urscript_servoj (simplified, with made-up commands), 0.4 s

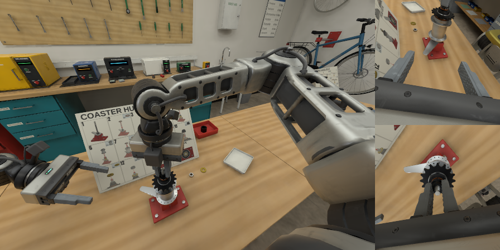R joints 108 32 -98 121 -76 84 120, 338 -77 178, 0 0 -100, -55 -84 -1, 16. L joints 65 47 -74 85 -38 77 -90, 414 98 140, -37 -85 -37, -92 40 0, 79. Torso joints 432. Base. Camera 119 -40 474, 74 -38 -56, -45 -89 0
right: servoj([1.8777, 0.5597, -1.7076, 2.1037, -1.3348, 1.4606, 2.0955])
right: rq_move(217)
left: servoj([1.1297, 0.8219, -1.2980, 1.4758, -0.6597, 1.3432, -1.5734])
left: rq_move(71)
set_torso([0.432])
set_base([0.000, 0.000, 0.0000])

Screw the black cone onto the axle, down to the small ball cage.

right: servoj([1.9016, 0.5558, -1.7319, 2.1048, -1.3243, 1.4416, 2.5153])
right: rq_move(233)
